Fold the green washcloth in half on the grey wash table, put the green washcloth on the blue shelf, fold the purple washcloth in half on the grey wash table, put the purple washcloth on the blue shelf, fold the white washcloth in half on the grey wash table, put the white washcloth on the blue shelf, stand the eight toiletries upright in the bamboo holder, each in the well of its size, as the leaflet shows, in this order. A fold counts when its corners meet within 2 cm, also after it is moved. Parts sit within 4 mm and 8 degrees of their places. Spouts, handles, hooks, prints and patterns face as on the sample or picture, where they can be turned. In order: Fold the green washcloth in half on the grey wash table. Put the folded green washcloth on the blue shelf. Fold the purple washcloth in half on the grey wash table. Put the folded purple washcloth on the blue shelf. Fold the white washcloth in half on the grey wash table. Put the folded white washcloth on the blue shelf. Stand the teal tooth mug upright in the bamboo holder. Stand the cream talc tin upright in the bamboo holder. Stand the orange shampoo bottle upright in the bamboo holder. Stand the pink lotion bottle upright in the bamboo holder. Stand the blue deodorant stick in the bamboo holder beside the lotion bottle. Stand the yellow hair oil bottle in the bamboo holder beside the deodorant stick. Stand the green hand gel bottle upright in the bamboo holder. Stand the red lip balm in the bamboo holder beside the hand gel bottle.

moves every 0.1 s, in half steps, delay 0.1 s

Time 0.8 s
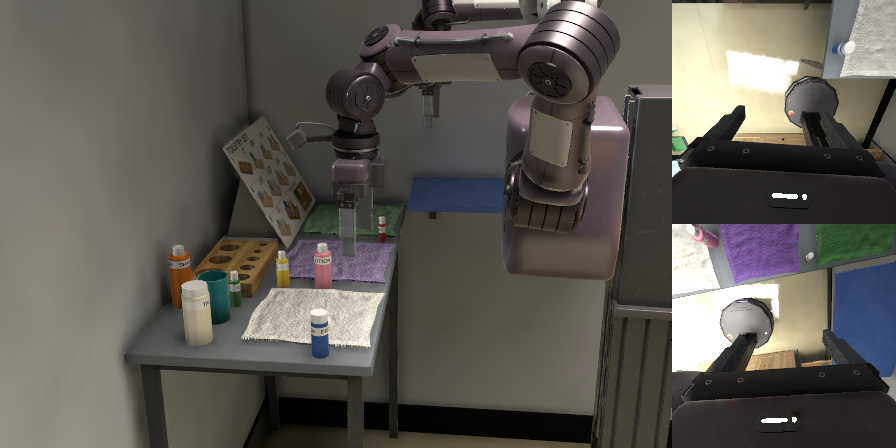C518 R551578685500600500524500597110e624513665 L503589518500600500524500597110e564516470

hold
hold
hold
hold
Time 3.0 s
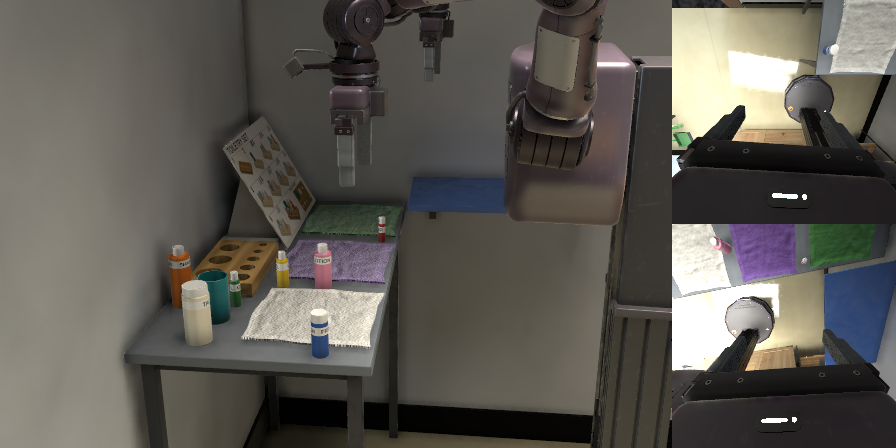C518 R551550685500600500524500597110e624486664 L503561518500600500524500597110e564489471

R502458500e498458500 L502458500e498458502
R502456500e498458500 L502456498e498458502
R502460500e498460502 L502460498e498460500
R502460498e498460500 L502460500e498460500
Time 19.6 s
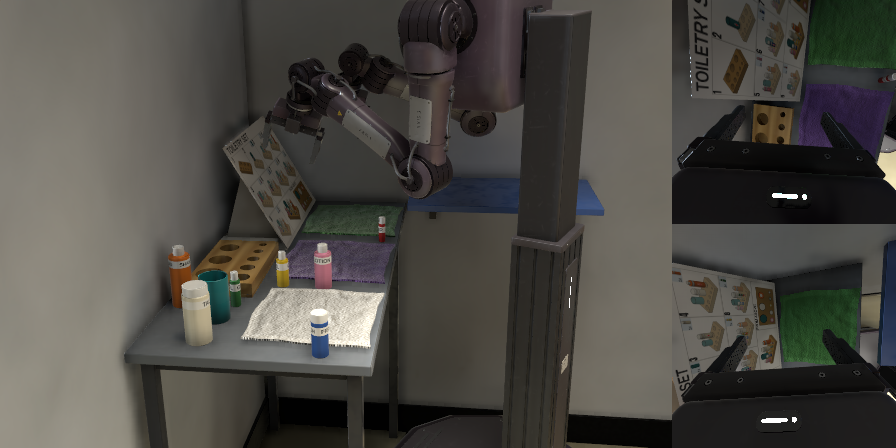C518 R498599765480592534596526486110e590587748 L467599701475591534594531486110e542594633

E584527
E614537
E635544
E646547
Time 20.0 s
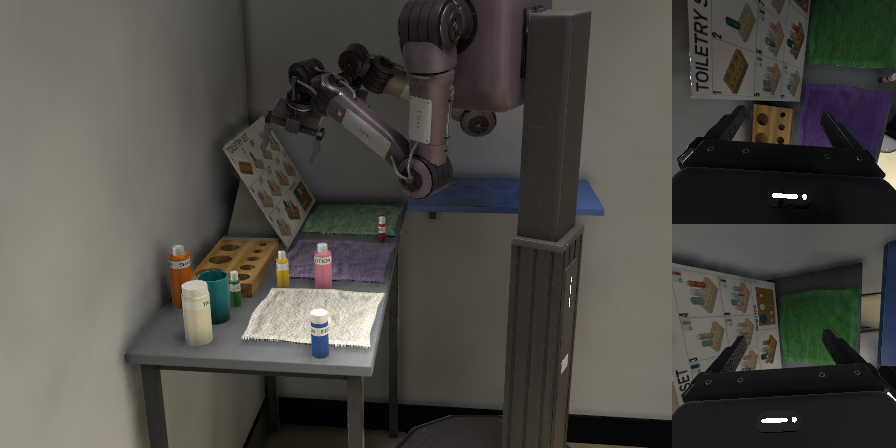C518 R498599765480592534596526486110e590587748 L467599701475591534594531486110e542594633

E644546
E630542
E606534
E573524
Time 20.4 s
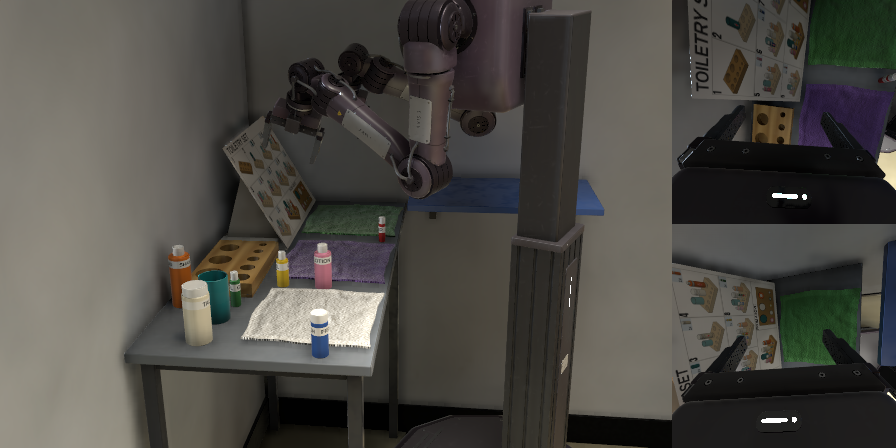C518 R497599765480592534596526486110e590587748 L467599701475591534594531486110e542594633

hold
hold
hold
hold
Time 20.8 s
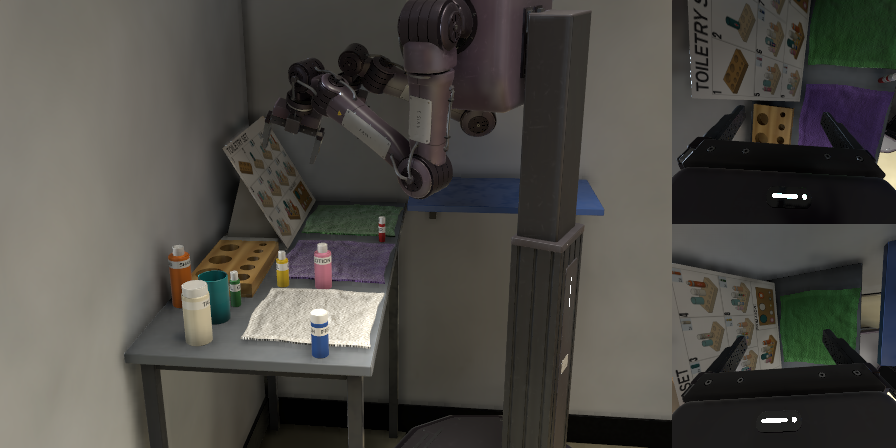C518 R498599765480592534596526486110e590587748 L467599701475591534594531486110e542594633

hold
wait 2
B502497498
B509488491
B517475483
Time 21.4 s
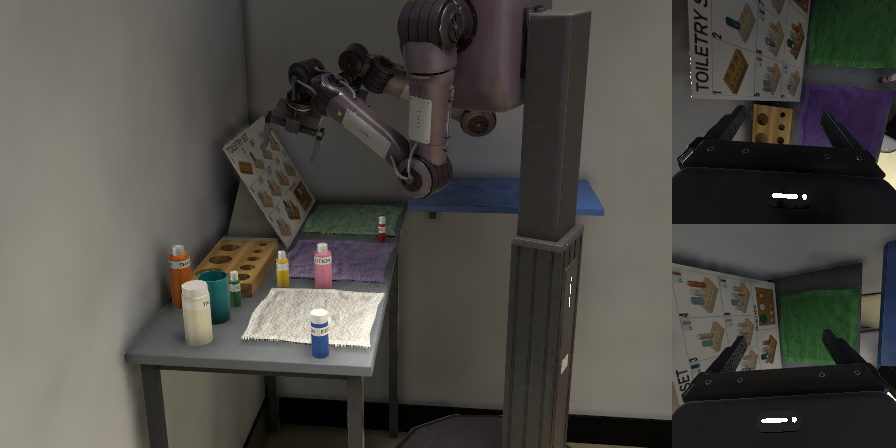C518 R498599765480592534596526486110e590587749 L467599701476591535594531486110e542594633

B523466478
B523465477
B519473482
B509487491
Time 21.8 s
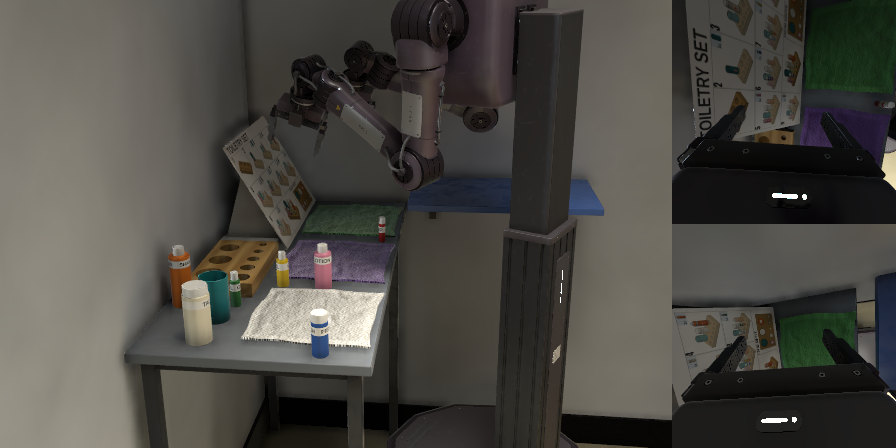C518 R504600787482592535595526480110e596587764 L470599725478591536593531480110e540594652

hold
hold
hold
hold
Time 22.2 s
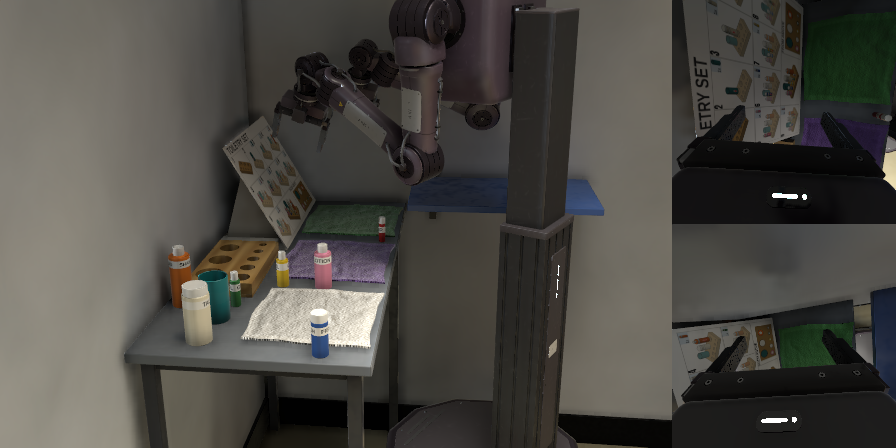C518 R506598789482592536594526479110e597586768 L471598728478590537593531479110e541594656

hold
hold
hold
hold
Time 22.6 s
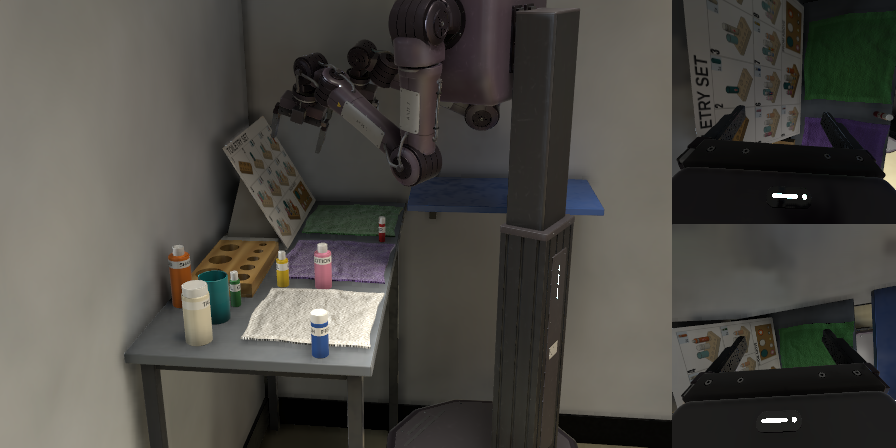C518 R506599792483592535594526479110e597587768 L470599730478591536593531479110e540594656

hold
R496508495498498499494 L504508498498498499494
R491522496495498497481 L506522502495496497481
R483538496492496494500 L511540505490496493500
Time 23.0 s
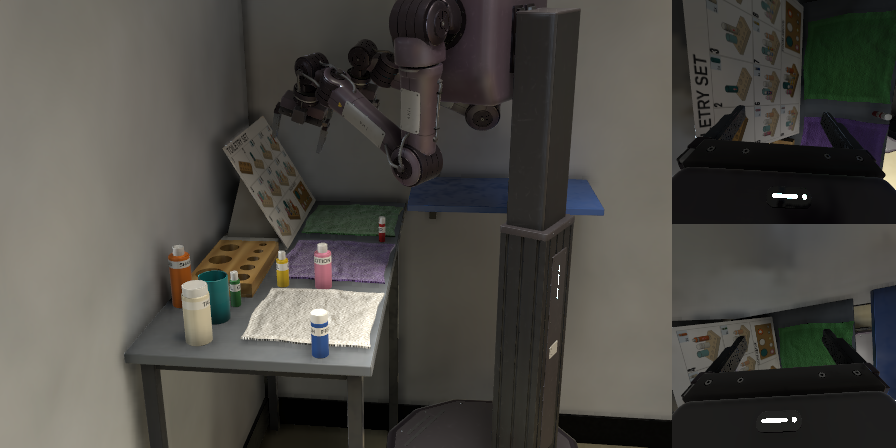C518 R506600791483592535594526479110e597587767 L471599730478591536593530479110e540594656

R480552494488494492464 L515554506487494491464
R476564489487492491500 L518564505485492490500
R472570488487492491475 L520572506484492489477
R471574490487494491500 L522576508483492486500
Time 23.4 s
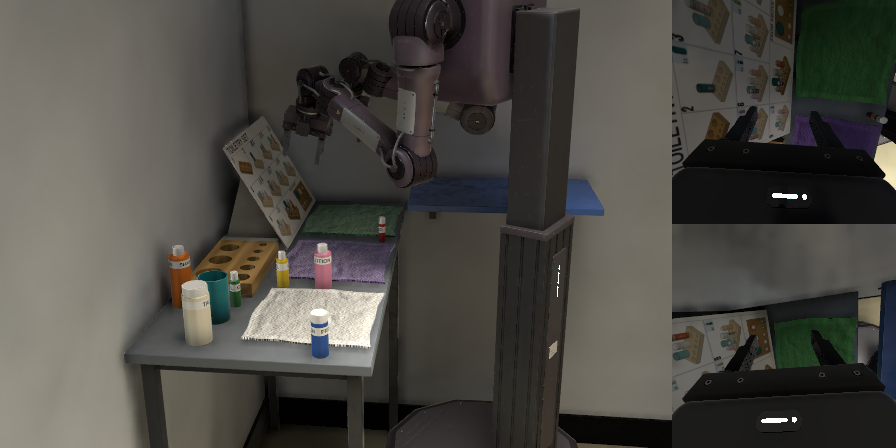C518 R501611790487596526597518482074e592588761 L474611731483595526596523481074e537594653

R474574492487494491490 L519574508483492486490
R478568492487494491500 L516568509485494490500
R483562493490496493497 L513562506488496492497
R486554495493498495500 L511556505490498493500
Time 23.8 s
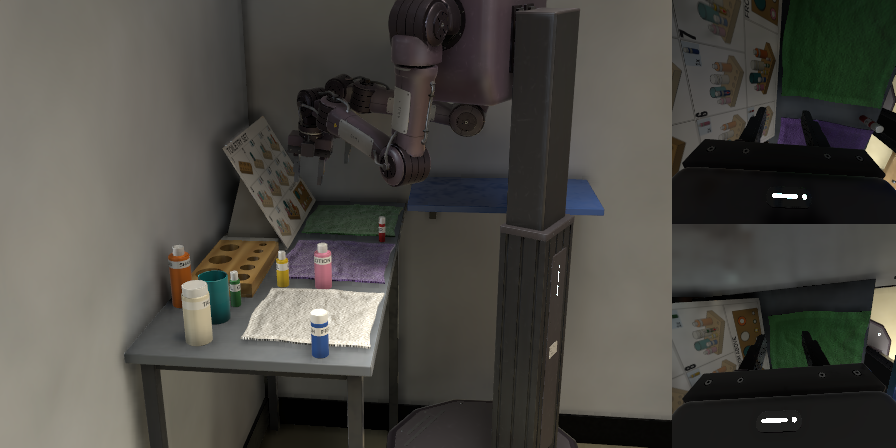C518 R495627788494599516598509485050e584588754 L477627733491599513598511485050e534594654

R489550495493500495497 L508550506492500494497
R489550498495500497500 L505550506493500495500
R491552499495500497500 L504552508495500497500
R493550500495500497500 L504550505495500497500
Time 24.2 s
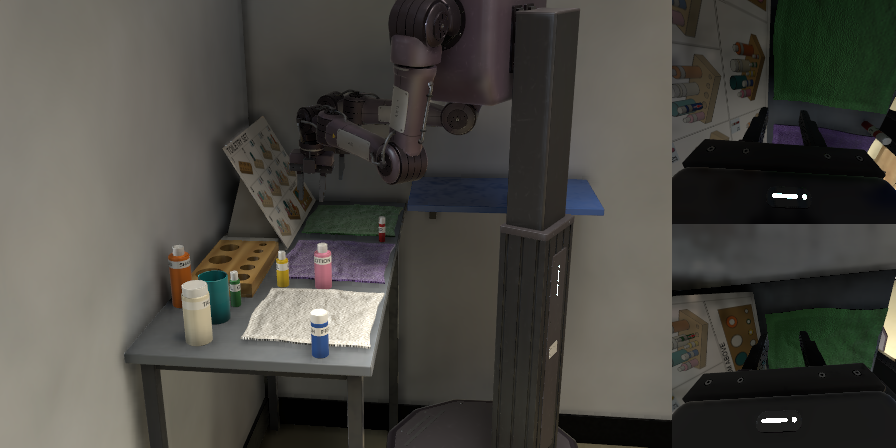C518 R492640787497599510599504485044e579586752 L479640735495600506599505485044e532593657

R492546497495500497496 L505546503496500495496
R494540498497500498500 L505540503496498495500
R496532499498500499500 L505534503495500497500
R498522499498500499500 L503524502
